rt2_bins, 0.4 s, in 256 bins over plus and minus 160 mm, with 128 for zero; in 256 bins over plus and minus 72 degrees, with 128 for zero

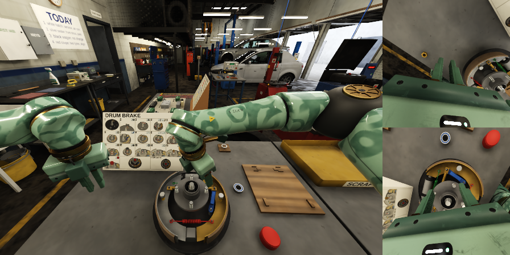R 439 -36 1048, 15 -24 -96, -86 -51 -1, 60. L 387 273 1069, 1 0 -100, 47 -89 1, 16. Base. Head 0 31. Camera 157 1 1395, 86 0 -51, 0 -100 0

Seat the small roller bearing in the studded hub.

0 155 62 95 140 134 103 115 128 128 128 128 128 128 218 128 128 128 128 128
